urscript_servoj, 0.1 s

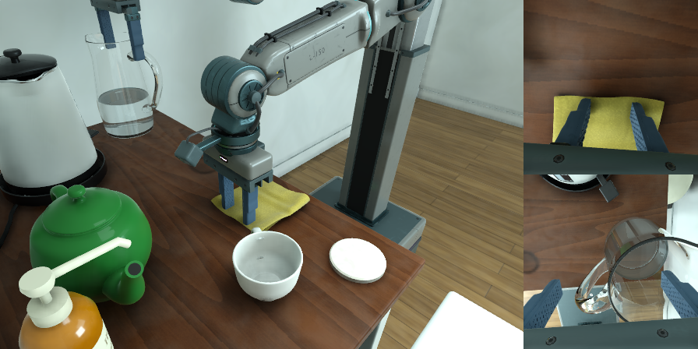R joints 33 -2 78 -2 -111 0, 656 -221 198, 0 0 -100, 0 -100 0, 110. L joints 38 -7 39 -6 -77 4, 685 154 15, 0 0 -100, -2 -100 0, 44. Torso joints 931. Camera 982 500 392, -59 -58 -56, -71 71 1
servoj([0.5768, -0.0392, 1.3583, -0.0362, -1.9337, 0.0075]) # right
rq_move(0) # right
servoj([0.6682, -0.1225, 0.6746, -0.1009, -1.3458, 0.0741]) # left
rq_move(154) # left
set_torso([0.931])

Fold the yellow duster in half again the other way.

servoj([0.5795, -0.0396, 1.3531, -0.0365, -1.9329, 0.0077]) # right
servoj([0.6932, -0.1197, 0.6243, -0.0953, -1.3173, 0.0746]) # left
